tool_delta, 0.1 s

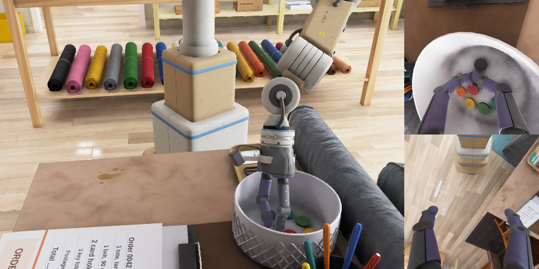R -293 100 1050, 0 100 0, 59 0 -81, 126, tips 0 -74 146, 0 74 147. L 123 503 547, -6 89 -45, -30 41 86, 1, tips 0 8 146, 0 -9 146. Camera 538, 0 49 87, 100 0 0

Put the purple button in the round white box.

R500500500 L500501501500500500499t500501500i500499500
